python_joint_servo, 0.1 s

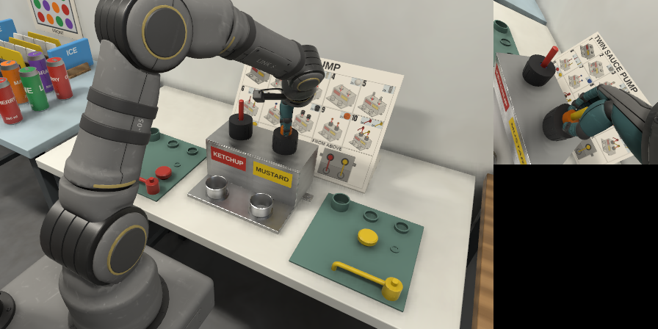R joints 0 22 -19 99 49 41 -73, 547 -51 173, 0 0 -100, 90 43 0, 19, tips 12 23 104, 20 53 106, 5 54 105. Torso joints 534. Base. Camera -136 -322 616, 70 38 -60, 49 -87 2
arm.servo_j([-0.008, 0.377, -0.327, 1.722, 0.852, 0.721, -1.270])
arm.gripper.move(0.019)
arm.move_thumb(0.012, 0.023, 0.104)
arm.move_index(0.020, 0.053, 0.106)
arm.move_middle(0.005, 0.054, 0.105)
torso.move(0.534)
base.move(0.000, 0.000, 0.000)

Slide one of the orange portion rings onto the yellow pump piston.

arm.gripper.move(0.020)
arm.move_thumb(0.012, 0.022, 0.104)
arm.move_index(0.020, 0.054, 0.106)
arm.move_middle(0.005, 0.055, 0.105)
